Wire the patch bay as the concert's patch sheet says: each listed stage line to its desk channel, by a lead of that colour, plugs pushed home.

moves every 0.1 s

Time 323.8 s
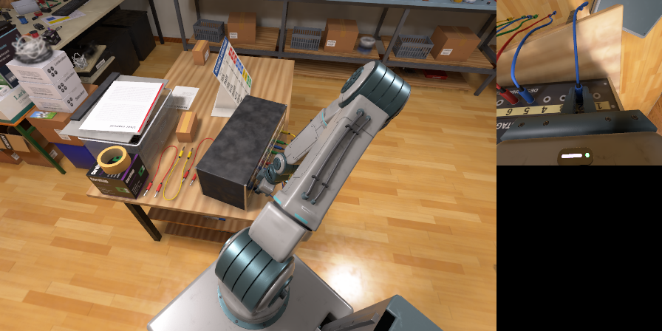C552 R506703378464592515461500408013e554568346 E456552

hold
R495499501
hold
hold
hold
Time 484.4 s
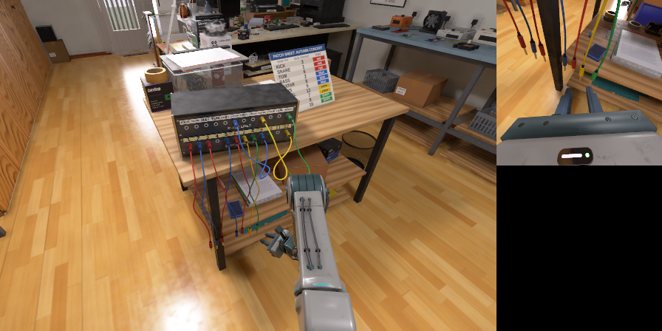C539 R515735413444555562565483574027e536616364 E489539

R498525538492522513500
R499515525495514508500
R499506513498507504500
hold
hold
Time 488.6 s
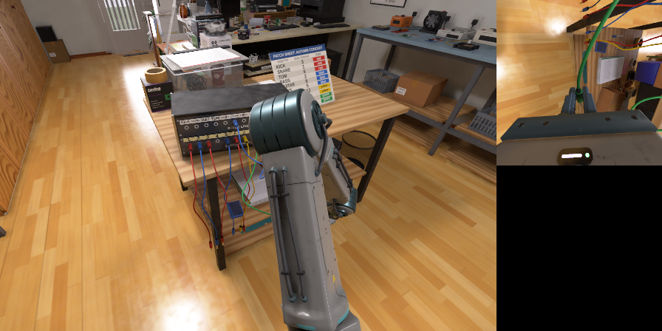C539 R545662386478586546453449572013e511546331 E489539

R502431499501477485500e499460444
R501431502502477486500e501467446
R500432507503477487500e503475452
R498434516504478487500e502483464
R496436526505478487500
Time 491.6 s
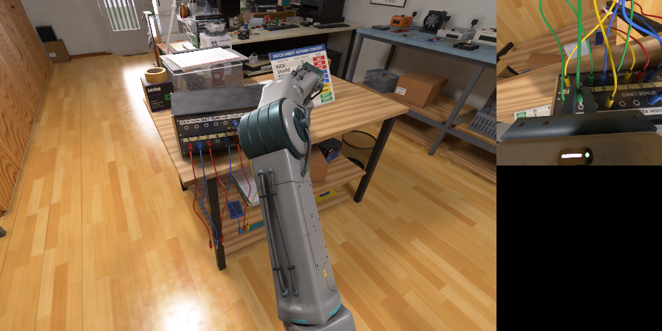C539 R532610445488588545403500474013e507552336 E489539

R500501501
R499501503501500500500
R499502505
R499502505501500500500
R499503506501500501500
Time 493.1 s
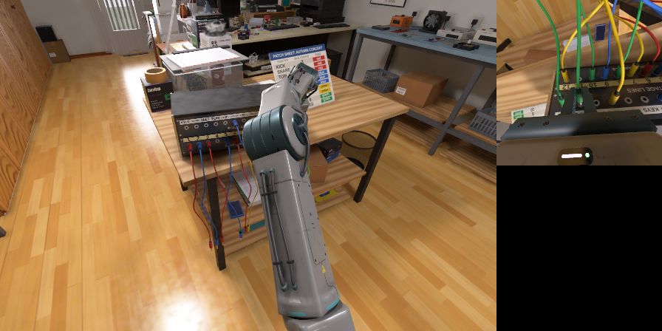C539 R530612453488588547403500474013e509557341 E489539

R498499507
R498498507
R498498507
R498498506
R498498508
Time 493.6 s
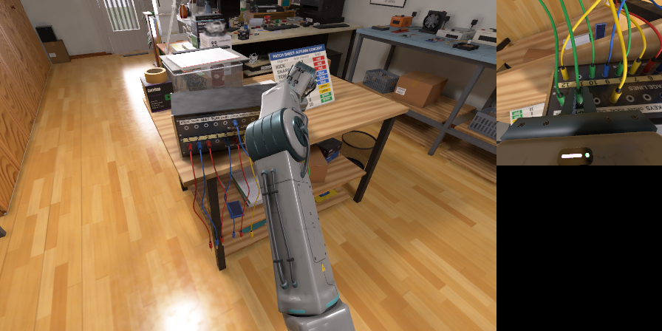C539 R530612455488588546403500474013e510560344 E489539

R498498509
R497498511
R497498512
R497498512
hold
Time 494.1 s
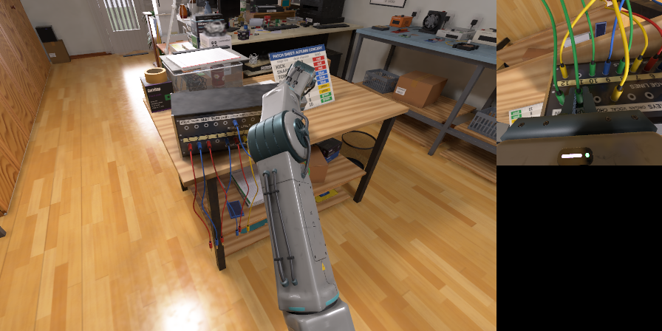C539 R529612457488588546403500474013e511562346 E489539

R498498506
hold
hold
R498498505
hold
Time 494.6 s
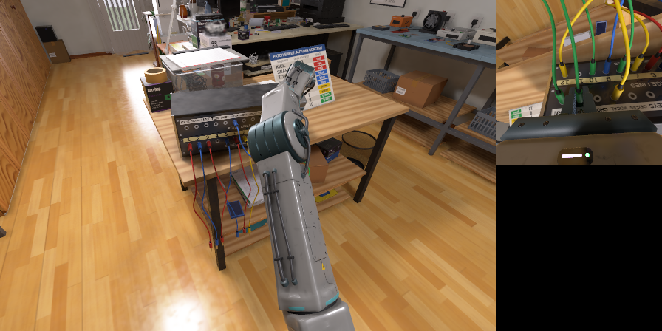C539 R529612458488588546403500474013e511562346 E489539

hold
R499498502
R499499501
R499499499
hold
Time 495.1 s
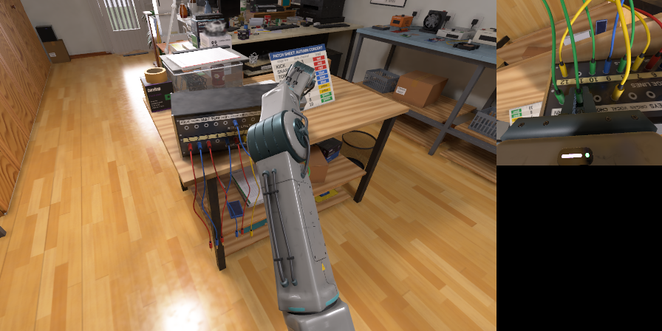C539 R529612458488587547403500475013e511562345 E489539

hold
R499499500
R499499501
R499499502
R499499503
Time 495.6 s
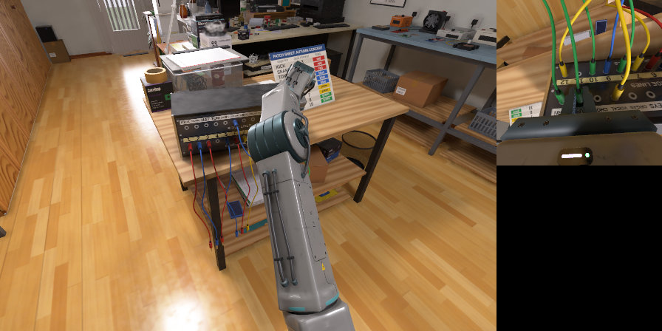C539 R529612458488588547403500474013e511562346 E489539

R498499504
hold
hold
hold
hold
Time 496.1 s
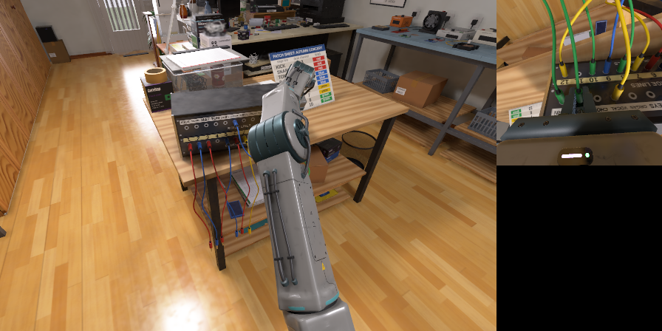C539 R529612458488588546403500474013e511563346 E489539

hold
hold
hold
hold
hold
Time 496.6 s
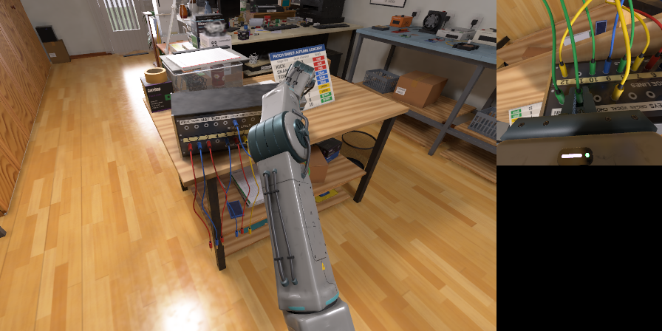C539 R529612458488588546403500474013e511563346 E489539

hold
hold
hold
hold
R499499503502500500510
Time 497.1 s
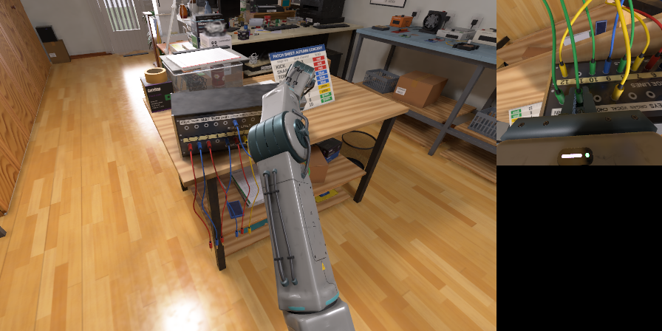C539 R529612458488588547403500474015e511563346 E489539

R499499502
R501501500
R502499498
R502495494e496496496
R503487487500501501500e495488490
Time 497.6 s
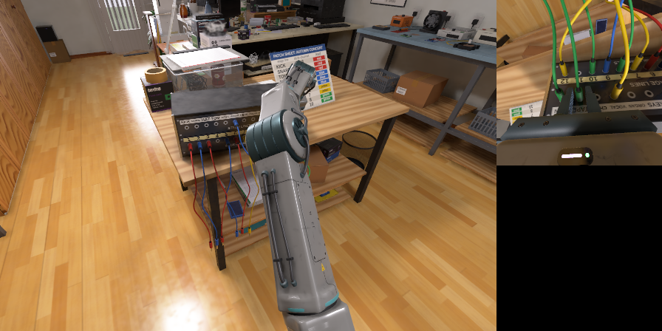C539 R529611457488587548403500474023e510561345 E489539

R506478473500502503500e494473477
R511473458500504505503e495461464
R513477444499507509500e498455454
R513486437498509513500e503455448
R512496433497511516500e508459448
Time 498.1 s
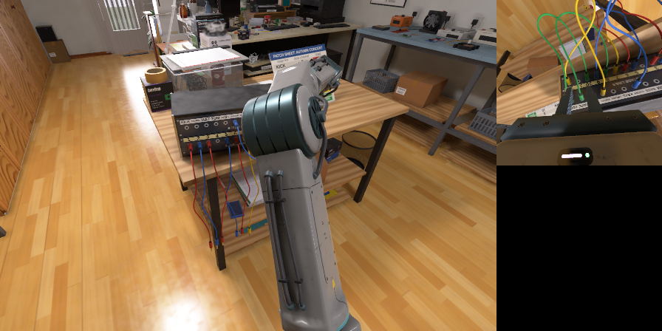C539 R535600431480584550402485486026e509542325 E489539

R510505433495511517500
R507518435493509516500
R503530439491508515500
R499543445489508514500
R496551452488508513500e504498497
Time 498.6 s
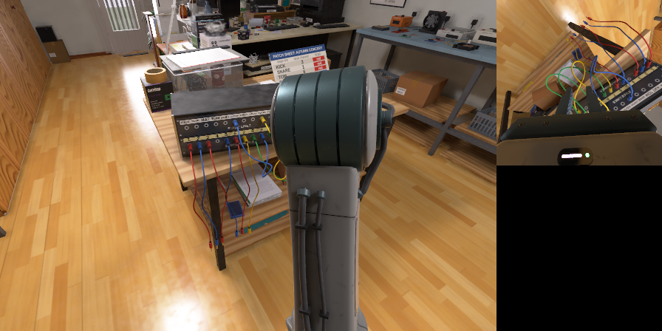C539 R537612402466583544408460504026e516529305 E489539

R495557461487510513500e499505511
R493561469487512513500e496511523
R491565480488515514500e495518535
R489566489489518514500e495525543
R489567495489520514500e496532548
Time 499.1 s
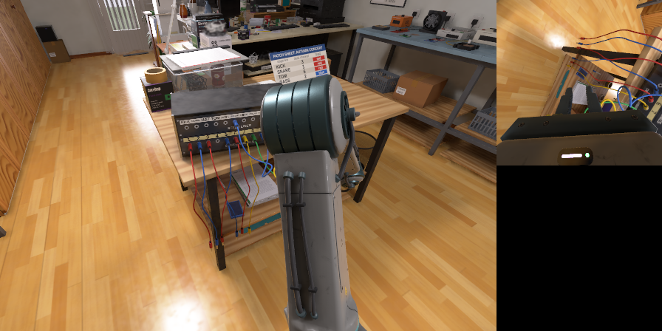C539 R532648387454581537429441539026e515536319 E489539

R489567497489521514500e498537550
R489567499488520515500e501543551
R489567499488520515500e504548549
R489567499488520515500e507552545
R489567499488520515500
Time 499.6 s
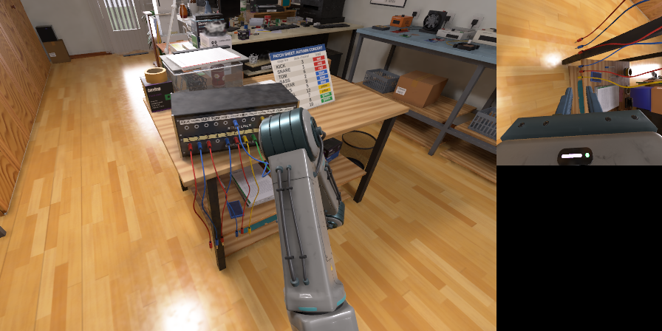C539 R526683387447575539467439572026e516559345 E489539

R488566502487520515500
R486565506487522516500
R484563513487525518500
R483561521487528519500e515559522
R481554529487530519500e512556516
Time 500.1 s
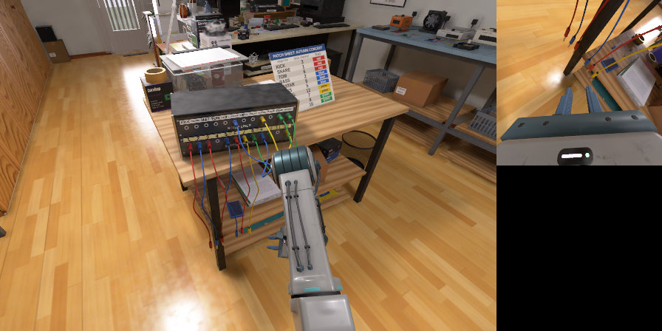C539 R518717393442567547521457588026e524591361 E489539

R480548536488532520500
R480541542490533520500
R481537545492533520500
R481533544494531520500
R483530540495528518500
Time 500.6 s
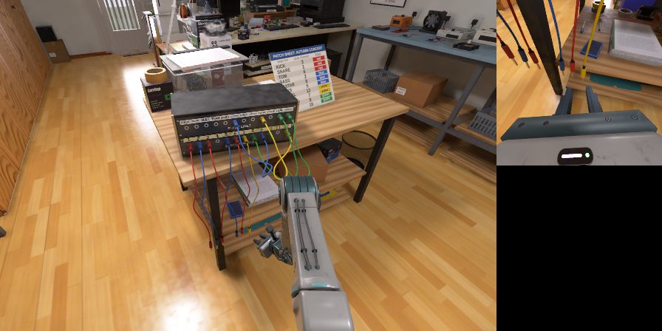C539 R509737412451557566573486567026e530616364 E489539

R488521530497521514500
R492513519498513509500
R496505510
hold
R500499501501500500500
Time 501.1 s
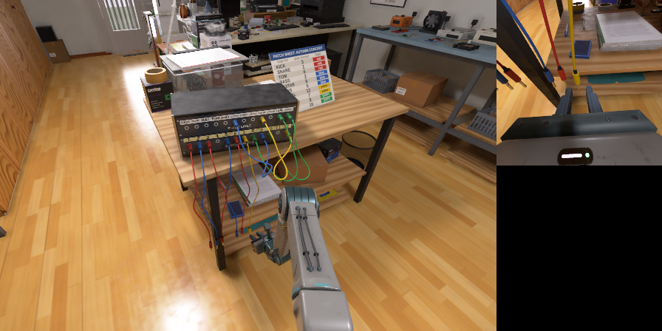C539 R505744422458553573587500550026e531626364 E489539

hold
R500499500500500500500
R499499501500500500506
R496499504
R494499508
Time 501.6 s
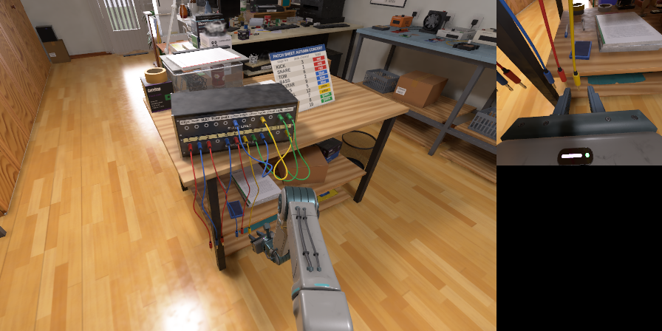C539 R504744423458553574587500549032e531626364 E489539

R492499513
R491500515
R491500514
R493499512
R496500508
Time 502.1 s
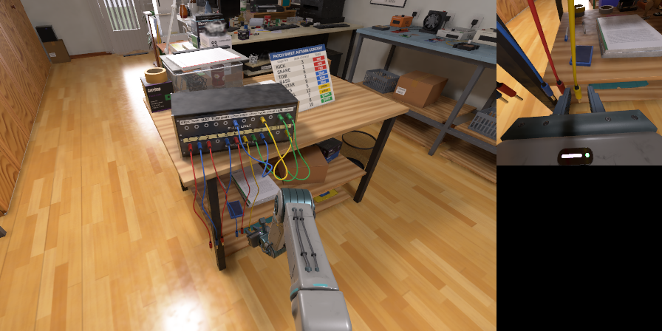C539 R500744430458553574587500549032e528627364 E489539

R498500504500500500468
R499500502
hold
hold
R501499499500500499500
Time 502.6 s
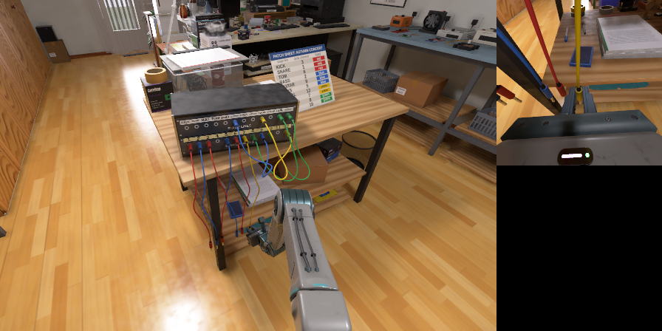C539 R500744430458553574587500549013e528628364 E489539

R508497499500499497500
R516492497502497494500
R531484492504493489500
R542477486505489483500
R547472475504486478500
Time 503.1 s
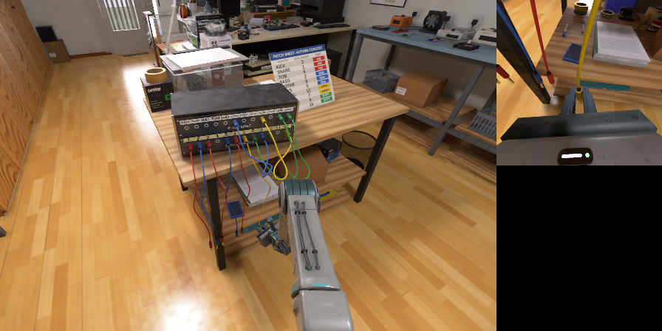C539 R514736426460557572578480559013e530619364 E489539

R544470464504483476500e492455498
R537470453502482475500
R529471446501481475500
R521468444500479476500
R517464445500478477500
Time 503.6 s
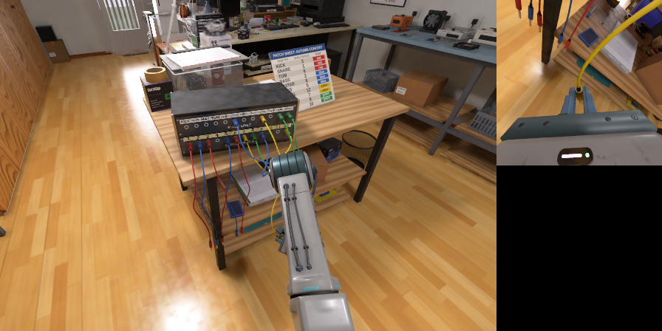C539 R530719399466572561538452579013e523595362 E489539

R513455453500476478500
R510447462501476478500
R507440475502476480500e474442471
R504436486502477482500
R503434494503478483500
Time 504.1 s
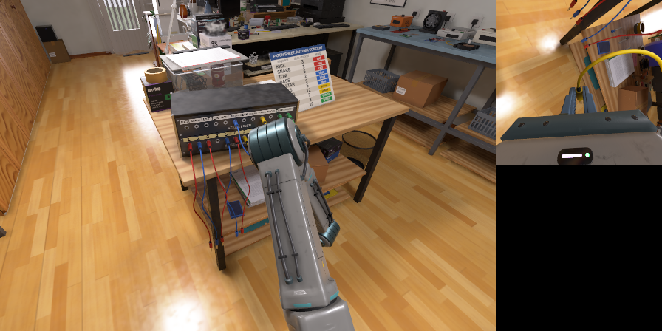C539 R535689385471582550484445582013e511567349 E489539

R502432497503478484500
R502432498503478485500
R502432498503478485500
R502432499502478485500e502454440
R502431500502477485500e504461440
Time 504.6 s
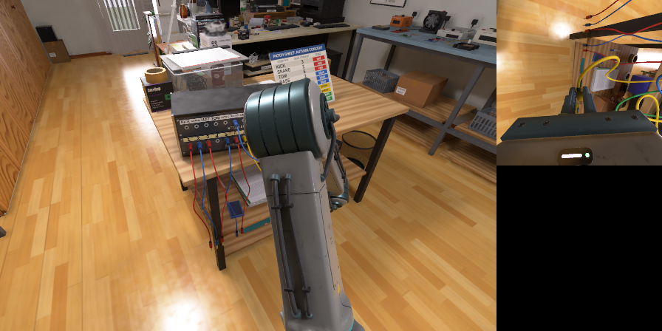C539 R536657384475586544444450566013e509538320 E489539

R501431503503477486500e507468444
R500432508504478487500e509476450
R498434517505478488500e508484462
R496437527507479488500e506491476
R493443538509481489500e500497492
